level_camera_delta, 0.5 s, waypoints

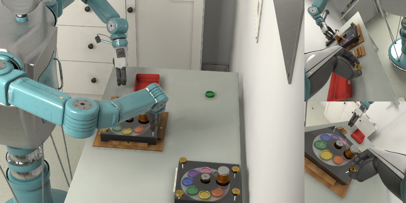R -4 1087 1427, 0 100 1, 10 -1 100, 15, tips 16 32 124, 24 63 125, 6 61 124. L -139 1108 1757, 0 100 1, -22 -1 97, 16, tips 15 -32 124, 24 -63 125, 6 -61 124. Base. Camera 1150, 0 57 82, 100 1 0

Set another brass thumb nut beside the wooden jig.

R499490500500500500485t501513496i499494498m500495498 L500500500500500500486t502487496i499507498m500504498 B500500500
